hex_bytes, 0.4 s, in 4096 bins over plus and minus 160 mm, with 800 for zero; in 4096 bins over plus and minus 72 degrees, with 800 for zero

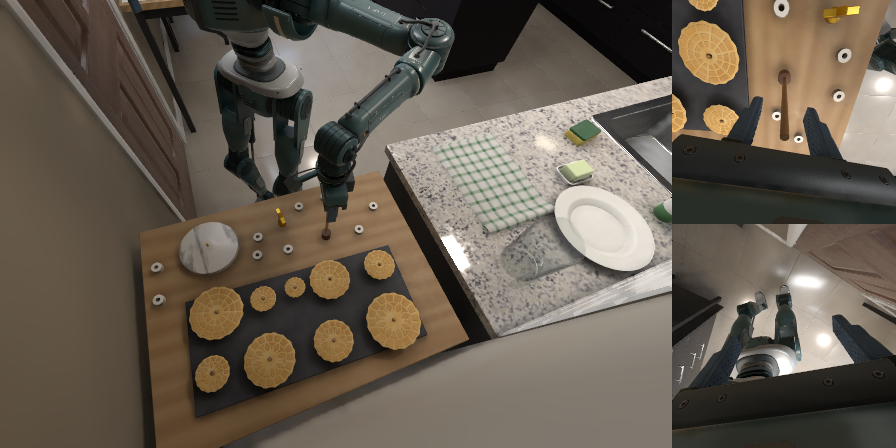R -488 394 797, 0 100 0, -88 0 47, 110. L 25 602 373, 0 100 0, -16 0 99, 50. Base. Camera 758, 6 88 48, 100 -7 0

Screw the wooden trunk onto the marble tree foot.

8008008008008008000007FA7FE82E7FE805801FFF800800800
